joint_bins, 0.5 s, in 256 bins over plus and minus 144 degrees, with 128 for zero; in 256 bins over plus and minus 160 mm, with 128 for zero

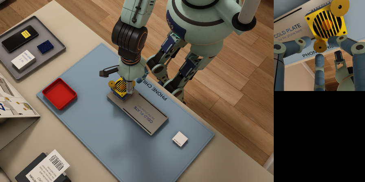R joints -27 24 108 -5 41 159, 403 215 116, 0 0 -100, -61 -79 0, 34, tips 0 -25 147, 22 13 147, -22 13 147. Torso joints 275. Base. Camera 602 598 888, -23 -40 -89, -86 51 -1

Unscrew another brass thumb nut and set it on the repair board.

128 128 128 128 128 135 57 128 130 128 126 127 128 130 127 128 128 128 128 128
